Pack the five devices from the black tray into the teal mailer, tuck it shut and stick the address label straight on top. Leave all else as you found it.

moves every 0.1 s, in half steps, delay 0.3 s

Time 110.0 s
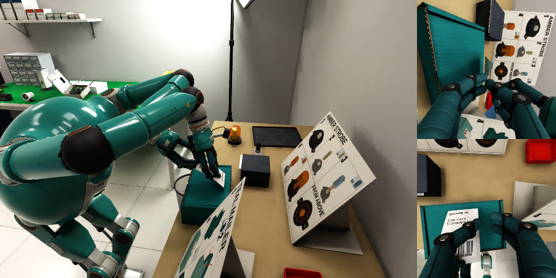C529 R506610399527595487485490402013t500484646i512514647m488515647e445558348 L490609415582557491557418494000t500506646i512493647m488493646e475562487

R529552557 L492538501
R532560562e532530562 L492536501
R521562540e523526544 L492536501
R509552515 L492532501
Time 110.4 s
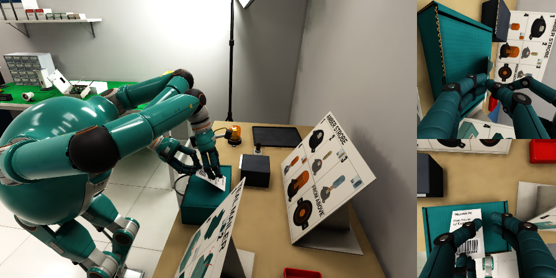C529 R508614403527595487485490402013t500484646i512514647m488515647e447560352 L489617416582557491556418493000t500506646i512493647m488493646e475562486

R502540501 L494520501
R500528500500500500500 Lt500494497i500506497m500504498
R499516502 L500498500t500498499i500502499m500501499
Rm500499500 Lt500501500i500499500m500499500
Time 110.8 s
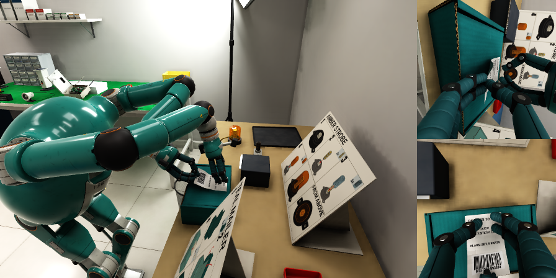C529 R513626412527595486485490402013t500484646i512514647m488515647e452566361 L487625417582557491557418493000t500506646i512493647m488493646e476567483

Rt500499500 L503498500t500502500i500498500m500498500
L504496498t500503500i500497500m500496500
Rt500498500 L504494498t500504500i500496500m500495500
Rt500498501 L504494498t500510500i500490500m500488501
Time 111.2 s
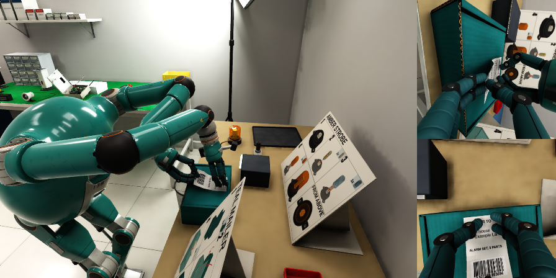C529 R513629412527595486485490402013t500485645i512514647m488516646e452567361 L487626417582557491557418494000t500507646i512492647m488492646e476568483

Rm500498501 L506494499i500490500m500488501
Li500492499m500489500
Rt500498501 Li500495499m500492500
Rm500498500 Li500498499
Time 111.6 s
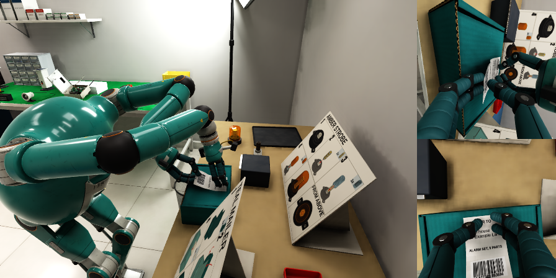C529 R513629412527595486485490402013t500485645i512514647m488516646e452567361 L488625416582557491557418494007t500511646i512487647m488487646e476567484

Li500500499
Rt500498501m500498500 Li500501500
Rt500497501 Li500502500m500498501
L494500501i500502500m500499501
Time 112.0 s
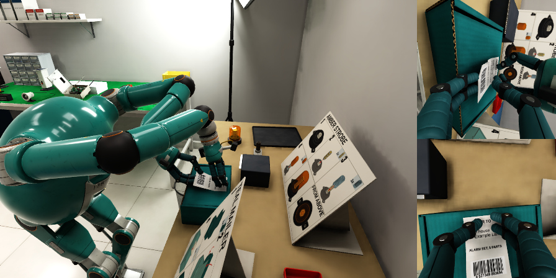C529 R513629412527595486485490402013t500484645i512514647m488515647e452567361 L489624416582557491556418494022t500518646i512479646m488478646e476567484

L492500501i500502500
L489500501i500502500m500500501
Rm500497500 L484500500i500502499m500501500
Rt500497502 L475498503i500502499e493478487
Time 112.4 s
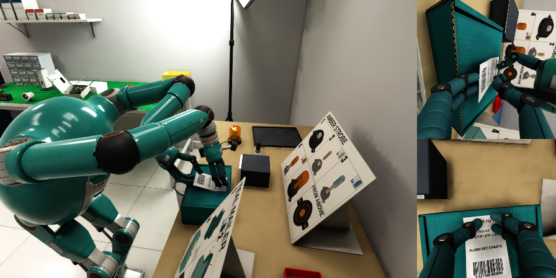C529 R513629412527595486485490402013t500484645i512514647m488515647e452567361 L488624416582557491557418494022t500518646i512480647m488478647e476567484

Rm500498500 L466496504m500502500e486460479
L465496502m500504500e485462475
L466496504m500504500e485464477
L479498504e490476487
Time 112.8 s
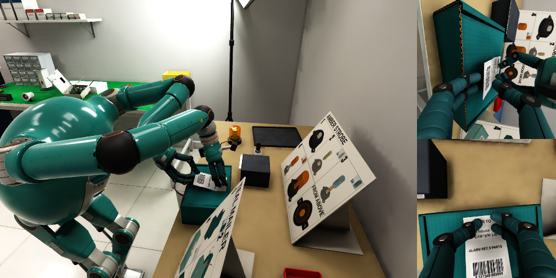C529 R513629412527595486485490402013t500484645i512514647m488515647e452567361 L485624417582557491557418493020t500518646i512483646m488478647e475565482

Le495490493
Rt500496501
Rm500499500
hold
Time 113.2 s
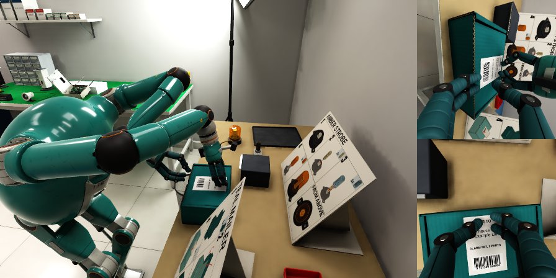C529 R513629412527595486485490402012t500485646i512514647m488515647e452567361 L478623418582557491556418493018t500518646i512483646m488482647e472558477

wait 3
Rt500496502 L503502500
Rm500500501
hold
Rt500495502 L501500498
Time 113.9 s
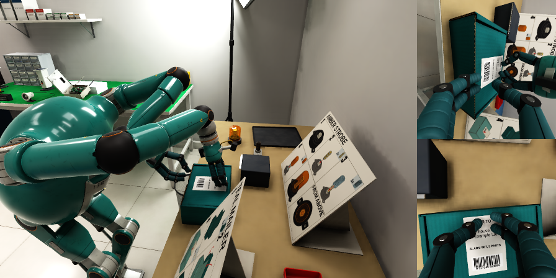C529 R513629412527595486485490402013t500484645i512514647m488514647e452567361 L478623418582557491556418493018t500518646i512483646m488482647e471558477

R501512496m500501500 L507496511499502504500t500508500i500492501m500492500
R500510487 L515490533500502510500t500511500i500489501m500490500
R495510483 L523482557499504514500i500490500
R486512486t500497501 L532476578499504520500
R476514491499500502500t500499500 L538472590500504523500e484480660
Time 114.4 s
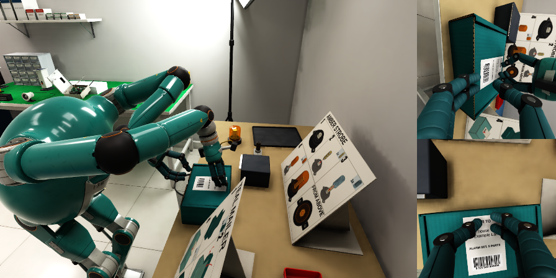C529 R513629411527595487485491402014t500483646i512514647m488514647e452567361 L479622419580559490558419493024t500521646i512480647m488479647e472557479

R468514495500500503500t500502499 L538470593498506524500e463484660
R464514497t500504499 L537468591498506524500e448492656
R464512497499498502500t500505499 L537470591498506524500e438504643
R464512497t500506499 L535474585500504523500e440508616
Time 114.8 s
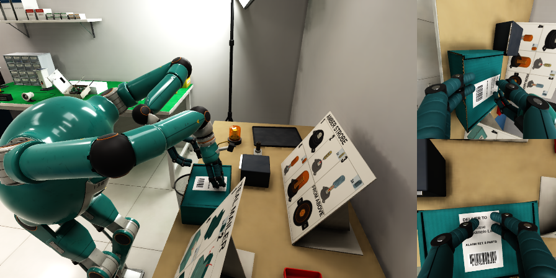C529 R510628410528595488485492401019t500478647i512514647m488515647e451567357 L486617437570570487570429492039t500529646i512472646m488473647e471554507

R466512498t500505498i500499499m500498499 L527480565502504517500
R467510499500500503500t500506498i500496499m500496499 L519486541500502510500
R466510501 L509494518
R468508502
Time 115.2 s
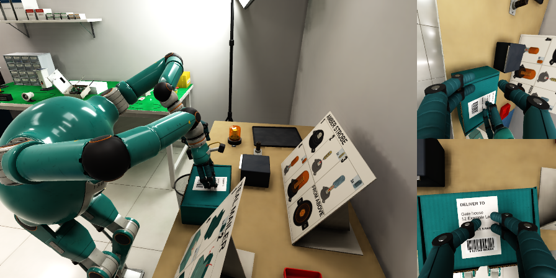C529 R502629411529595489486493401013t500484645i512514646m488514646e449566352 L494611457555582484581443488039t500529646i512472646m488473647e457554541

R468506502502498501500t500501500i500499500m500501501
R467506506503498503500t500499500i500501500m500503501e501530483
R467506509t500498501i500502501m500504502e513594484
R478506511t500496502i500504501m500507503e518618499
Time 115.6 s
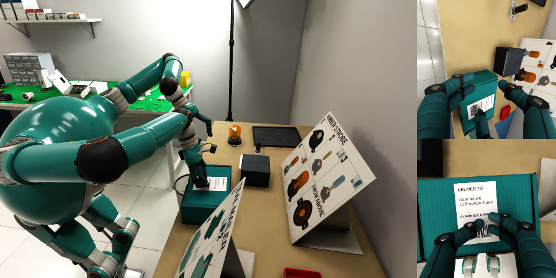C529 R496630411528595489486493401005t500488644i512511646m488509644e448565351 L495610459554583483582444489039t500529646i512472646m488473647e455555544

R492504517500502500500m500507503e516586518
R501504524m500507503e515546530
R510506526497502500500m500505502
R519508518
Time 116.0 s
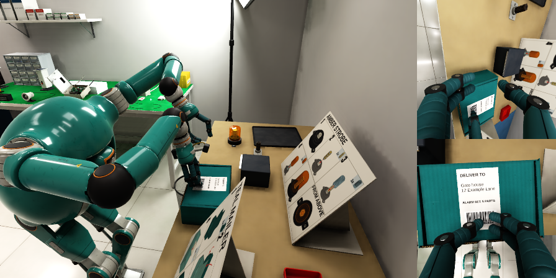C529 R490630414528596491487494401012t500485645i512514646m488514646e451584350 L495610459554583483582444489039t500529646i512472646m488473647e455555544

R528508507m500498501
R534508499m500495500
R537508499m500494500
R538508497m500492500
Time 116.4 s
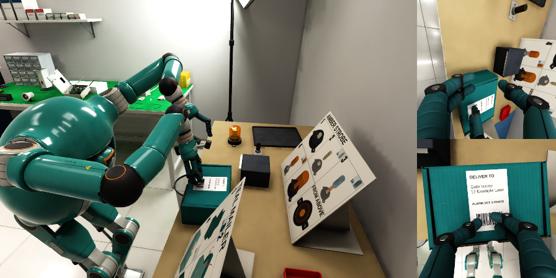C529 R493629418527596489486492401017t500484646i512515647m488522648e453585355 L494610459554583483582444489039t500529646i512472646m488473647e455555544

R538508497m500491499
R535508498m500490499
R535508498m500489498
R537508499501500498500m500488498
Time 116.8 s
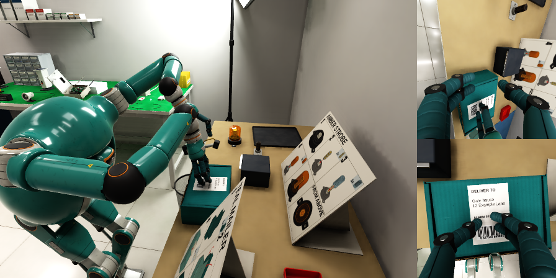C529 R500629417527596488486492401017t500484646i512515647m488521648e454585357 L494610459554583483582444489039t500529646i512472646m488473647e455555544

R536510500m500487497
R536510500501498498500
R536510500m500486496
R537510502501500498500m500485496
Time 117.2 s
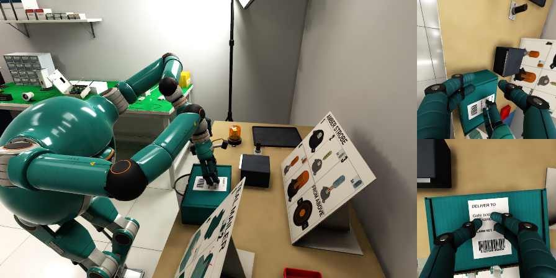C529 R506629416527596488485491401016t500484646i512515647m488520648e454585359 L494610459554583483582444489039t500529646i512472646m488473647e455555544

R534508499m500488496
R525506497
R513506497t500497501m500504501
R505506497t500496501m500508502
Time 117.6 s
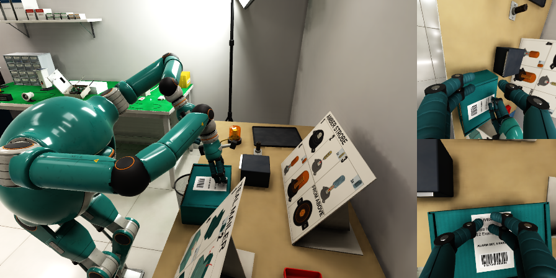C529 R514629416527596488486491401007t500486645i512515647m488507645e455585363 L495610459554583483582444489039t500529646i512472646m488473647e455555544

Rm500509503
Rt500495502m500507502
R500492497t500487501i500508500m500515502
R496470499t500479501i500513500m500521502
